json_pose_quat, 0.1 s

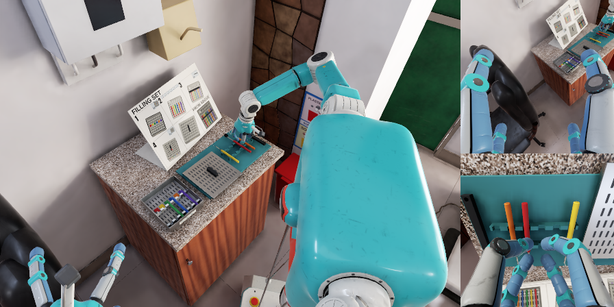R 343 -504 851, 12 -6 -99, 97 24 11, 18, tips 0 -16 123, 16 0 123, 0 16 123, -16 0 123. L 441 330 1341, 47 -71 -52, -62 -69 38, 126, tips 0 73 123, 73 0 123, 0 -73 123, -73 0 123. Base. Camera 202 442 1792, 13 -66 -74, -98 -21 1
{"right": {"position": [0.343, -0.504, 0.851], "rotation": [0.069, 0.617, 0.784, 0.014], "gripper": 0.018, "thumb": [0.000, -0.016, 0.123], "index": [0.016, 0.000, 0.123], "middle": [0.000, 0.016, 0.123], "ring": [-0.016, 0.000, 0.123]}, "left": {"position": [0.441, 0.330, 1.341], "rotation": [0.323, 0.842, -0.226, 0.368], "gripper": 0.126, "thumb": [0.000, 0.073, 0.123], "index": [0.073, 0.000, 0.123], "middle": [0.000, -0.073, 0.123], "ring": [-0.073, 0.000, 0.123]}, "base": [0.000, 0.000, 0.000]}

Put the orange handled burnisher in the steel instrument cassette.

{"right": {"position": [0.326, -0.538, 0.840], "rotation": [0.007, 0.620, 0.784, 0.021], "middle": [0.000, 0.015, 0.123]}, "left": {"position": [0.441, 0.330, 1.340]}}
